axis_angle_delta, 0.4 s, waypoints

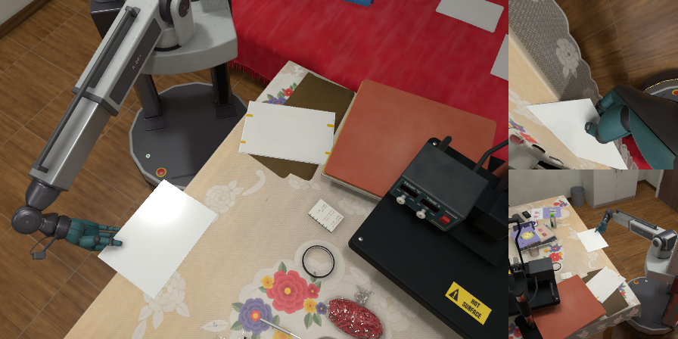R 661 -224 4, 29 96 1, 0 1 -100, 0, tips 15 42 123, 21 56 121, 4 57 123, -13 56 119, -28 55 107. Camera 1015 82 1014, -44 10 -89, 20 98 0

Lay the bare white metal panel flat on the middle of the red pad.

position: 0.0 0.0 2.3; rotation: 0.88 -0.47 0.01 4.8; gripper: 0.0; thumb: 0.8 4.1 -3.1; index: -0.2 -2.5 -1.1; middle: 0.1 -1.6 -0.7; ring: 0.1 -0.6 -0.2; little: 0.0 -0.2 -0.1
